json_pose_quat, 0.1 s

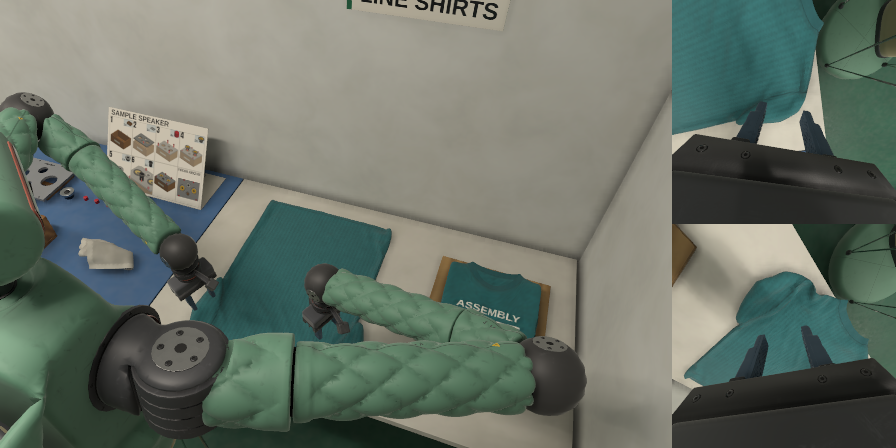R 484 -306 964, 9 1 -100, -89 46 -7, 48. L 462 47 952, 7 -5 -100, -88 47 -9, 48. Base. Camera -169 -562 2059, 66 23 -72, 33 -94 0
{"right": {"position": [0.484, -0.306, 0.964], "rotation": [0.040, -0.521, 0.852, -0.017], "gripper": 0.048}, "left": {"position": [0.462, 0.047, 0.952], "rotation": [0.017, -0.515, 0.856, -0.040], "gripper": 0.048}, "base": [0.000, 0.000, 0.000]}

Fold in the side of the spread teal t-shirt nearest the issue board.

{"right": {"position": [0.523, -0.309, 0.995], "rotation": [0.007, -0.468, 0.884, 0.002], "gripper": 0.051}, "left": {"position": [0.489, 0.041, 0.978], "rotation": [0.000, -0.466, 0.885, -0.003], "gripper": 0.051}}
